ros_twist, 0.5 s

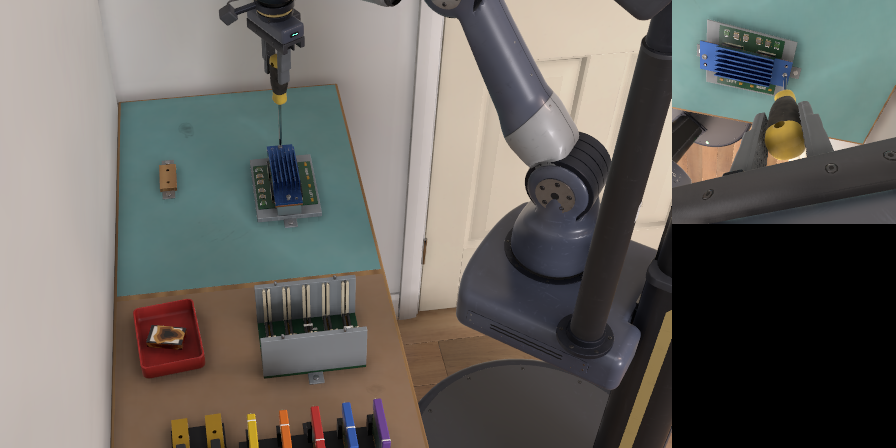R 617 18 222, 1 0 -100, 94 -34 1, 31. Base. Camera -256 1214 1245, 38 -61 -69, -85 -53 0

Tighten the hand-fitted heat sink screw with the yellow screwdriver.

twist: {linear: {x: -0.004, y: -0.005, z: -0.001}, angular: {x: -0.02, y: -0.01, z: 2.21}}
gripper: {position: 0.000}
cmd_vel: {linear: {x: 0.000, y: 0.000}, angular: {z: 0.000}}
